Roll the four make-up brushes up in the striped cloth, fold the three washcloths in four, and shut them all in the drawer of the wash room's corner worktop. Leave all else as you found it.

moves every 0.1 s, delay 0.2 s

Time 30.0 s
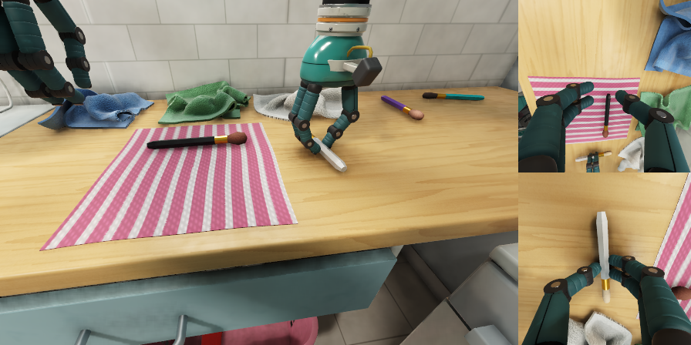C535 R525540329500600500404500472010t500487645i512513646m488513646e592474294 L442516320497599513485486598030t500524646i512477647m488477647e397447255 E489535

R500499500
R500498500
R500495500
R500492500e499492500
R499490500500499499500e499491501
R498488500500498500500
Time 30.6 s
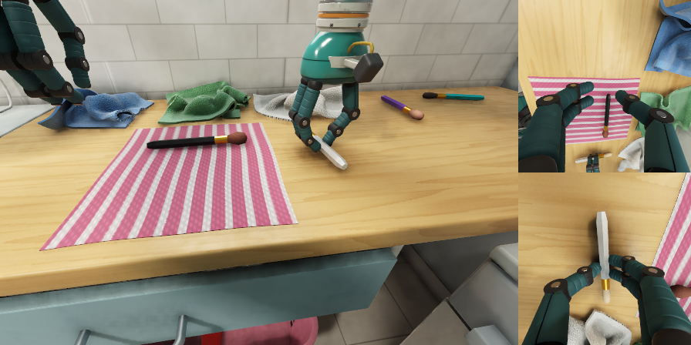C535 R525539329500600500404500472009t500487645i512513646m488513646e592474294 L442516320497599513485486598030t500524646i512477647m488477647e397447255 E489535

R495491498501495500500
R491488499502491500500
R487490498503488499500
R485492498503486499500
R484492498503485499500
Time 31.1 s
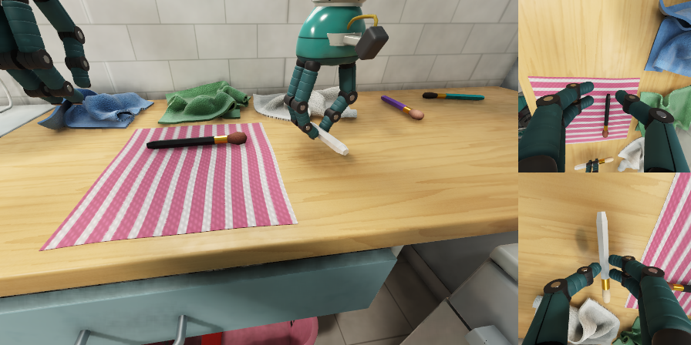C535 R522533329500600502407501462009t500487645i512513646m488513646e591470295 L442516320497599513485486598030t500524646i512477647m488477647e397447255 E489535

R484491498504484500500
R484492498504484500500
R484492498504485500500
R483492498503484499500
R483493498503484499500
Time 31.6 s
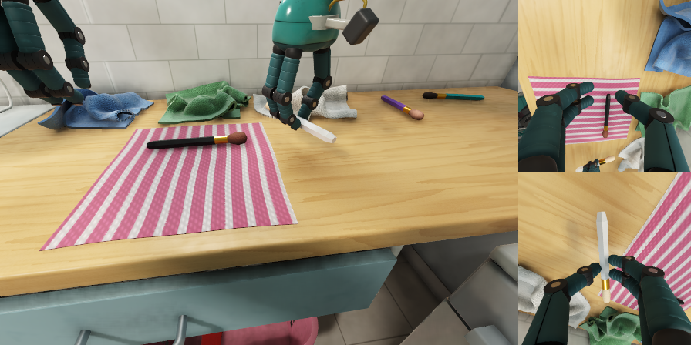C535 R514528328499600509422505437009t500487645i512513646m488513646e585468297 L442516320497599513485486598030t500524646i512477647m488477647e397447255 E489535

R483495498504485499500
R481497498504485498500
R480499499504485497500
R479501499504485497500
R479501499504485497500
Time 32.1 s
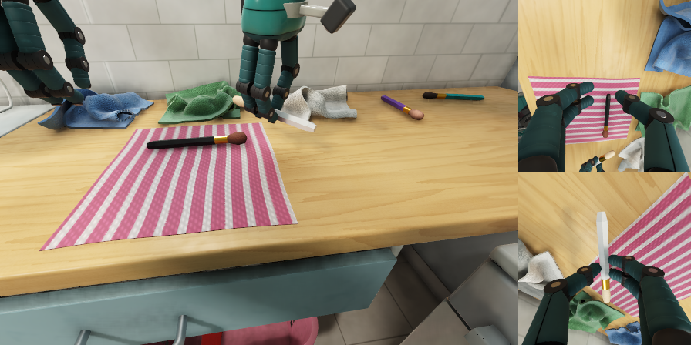C535 R504525327498599516444512418009t500487645i512513646m488513646e578466298 L442516320497599513485486598030t500524646i512477647m488477647e397447255 E489535

R480501499504485497500
R480502500505485497500
R479502499505484497500e482496501
R479502499504485497500e482496500
R480502499504485497500
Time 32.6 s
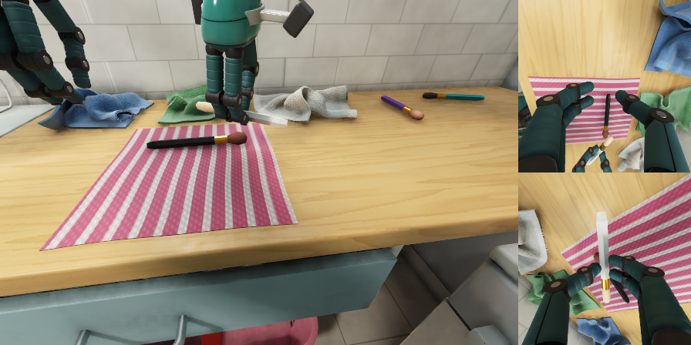C535 R492526326498597524471522407009t500487645i512513646m488513646e568466299 L442516320497599513485486598030t500524646i512477647m488477647e397447255 E489535

R480502499504485497500
R480503499504486497500
R481503500504487497500
R483504499504489498500
R485507499503492499500
